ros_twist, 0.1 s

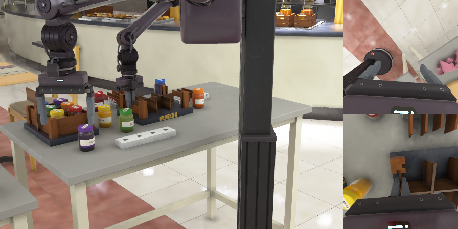R 384 -367 60, 1 -1 -100, -74 -67 0, 5. L 401 422 244, 0 0 -100, 100 -2 0, 110. Base. Camera 45 1484 586, 8 -95 -29, -100 -8 -2

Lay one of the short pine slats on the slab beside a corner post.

right_twist: {linear: {x: 0.002, y: 0.002, z: -0.024}, angular: {x: 0.00, y: 0.00, z: 0.00}}
right_gripper: {position: 0.000}
left_twist: {linear: {x: 0.000, y: 0.000, z: 0.000}, angular: {x: 0.00, y: 0.00, z: 0.00}}
left_gripper: {position: 0.110}
cmd_vel: {linear: {x: 0.000, y: 0.000}, angular: {z: 0.00}}
